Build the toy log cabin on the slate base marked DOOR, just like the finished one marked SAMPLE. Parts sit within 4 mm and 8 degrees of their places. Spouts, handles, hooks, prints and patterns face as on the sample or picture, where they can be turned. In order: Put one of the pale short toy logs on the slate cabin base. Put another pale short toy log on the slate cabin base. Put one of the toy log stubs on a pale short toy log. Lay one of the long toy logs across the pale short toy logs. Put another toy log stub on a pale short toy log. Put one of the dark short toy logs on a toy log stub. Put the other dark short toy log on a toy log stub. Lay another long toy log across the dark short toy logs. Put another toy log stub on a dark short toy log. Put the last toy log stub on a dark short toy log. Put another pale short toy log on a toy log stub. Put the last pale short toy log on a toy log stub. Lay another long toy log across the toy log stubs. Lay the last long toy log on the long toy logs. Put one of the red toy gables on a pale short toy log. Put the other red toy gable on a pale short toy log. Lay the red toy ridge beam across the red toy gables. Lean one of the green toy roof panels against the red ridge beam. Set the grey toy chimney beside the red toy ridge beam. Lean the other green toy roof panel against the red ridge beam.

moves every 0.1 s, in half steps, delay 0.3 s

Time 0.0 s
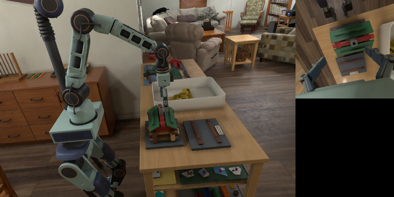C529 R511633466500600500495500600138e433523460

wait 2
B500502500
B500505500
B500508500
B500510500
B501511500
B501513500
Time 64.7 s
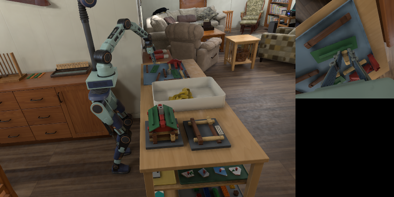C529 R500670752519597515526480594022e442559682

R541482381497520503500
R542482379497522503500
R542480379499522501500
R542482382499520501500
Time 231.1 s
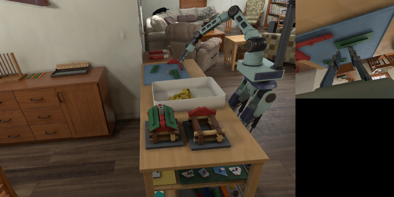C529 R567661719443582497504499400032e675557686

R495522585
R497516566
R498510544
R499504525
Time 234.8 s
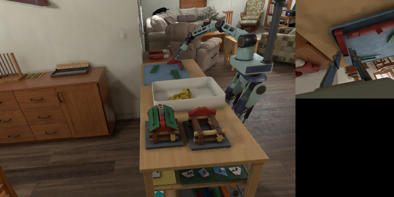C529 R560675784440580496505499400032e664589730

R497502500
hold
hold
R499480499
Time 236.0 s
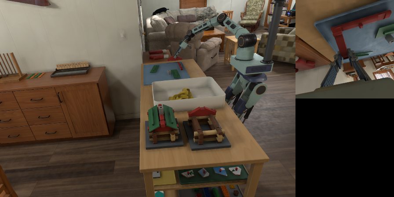C529 R558664768440580497504500400022e667575727

R504484374
R504486374
R503488373
R503490373
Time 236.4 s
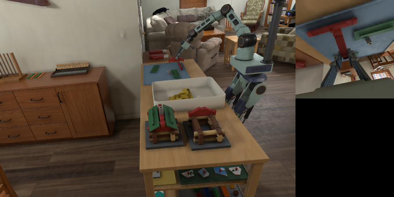C529 R560659741440580497505500400022e670556718

R501490374
R503488376
R503488373
R503488373
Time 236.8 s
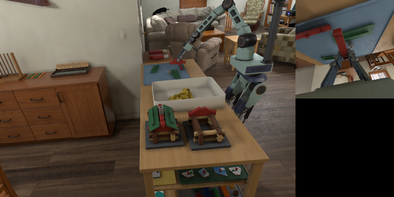C529 R561657713440580497505500400022e668543706

R503488376
R503488373
R504488374
R503488376
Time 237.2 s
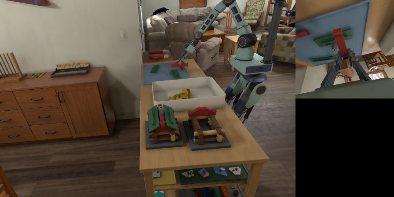C529 R562654685440580497505500400022e662533689

R503488376
R504488374e492484408
R503486373e497488419
R504488371500498500500e499494426
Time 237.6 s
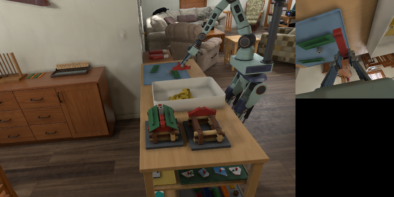C529 R563652658440580497505500400022e657526668

R503490370e500498434
R503490370e498502438
R504488371e497502445
R504486371
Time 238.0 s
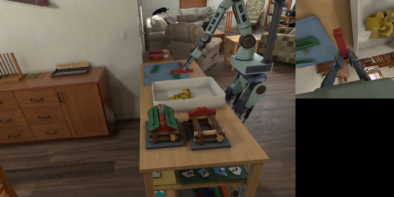C529 R565649631440580497505500400022e657523650

R504488374
R505488373
R504488371
R503488373
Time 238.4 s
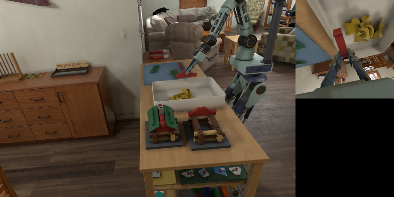C529 R566647603440580497505501400022e656524637

R504488374
R505488376
R504488374
R504488374
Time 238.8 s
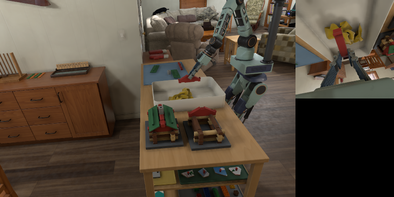C529 R567645576440580498505501400022e650528628

R504488374
R503490376
R504492374
R504496374
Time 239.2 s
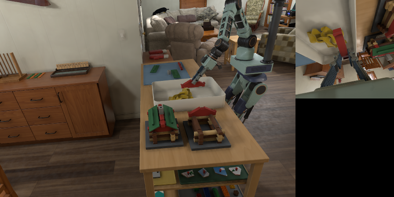C529 R569642548441580498505501400022e644535616

R503498373
R502502378497498503500
R502504387
R502504407
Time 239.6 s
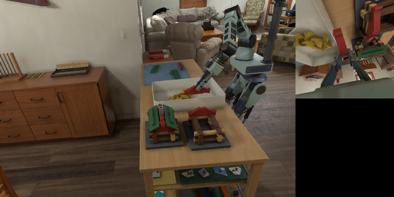C529 R570641521441581498505501400022e639548601

R501504426
R500502450
R498502472
R497500489
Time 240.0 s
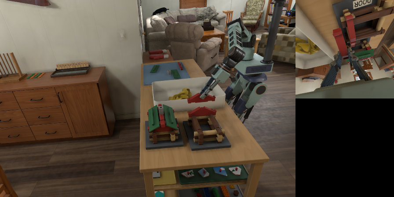C529 R571642498441580497505501400022e639566583

hold
R501500499
hold
R500500500
